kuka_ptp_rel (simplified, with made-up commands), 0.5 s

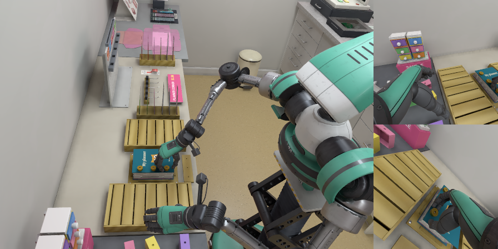R joints 73 58 -91 112 39 -58 65, 501 -186 35, -1 -1 -100, 100 7 -1, 32, tips 15 23 124, 23 70 125, 6 70 125, -10 40 64, -21 38 57. L joints 31 24 -14 108 44 -78 37, 547 114 171, 1 -56 -83, -100 0 -1, 96, tips 15 12 123, 21 -106 124, 4 -106 125, -13 -107 122, -28 -104 102. Torso joints 299. Base. Camera 640 632 1001, -18 -73 -65, -98 16 9

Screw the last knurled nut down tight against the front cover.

R: PTP_REL {A1 6.39, A2 1.76, A3 -5.51, A4 -10.98, A5 45.72, A6 18.27, A7 -71.70}
R: GRIP(22.2)
R: SET_thumb({thumb_x 0.8, thumb_y 9.9, thumb_z -2.0})
R: SET_index({index_x 0.0, index_y -4.9, index_z -1.0})
R: SET_middle({middle_x -1.0, middle_y -3.9, middle_z -1.0})
R: SET_ring({ring_x 0.1, ring_y 1.1, ring_z -1.1})
R: SET_little({little_x 0.2, little_y 1.2, little_z 0.7})
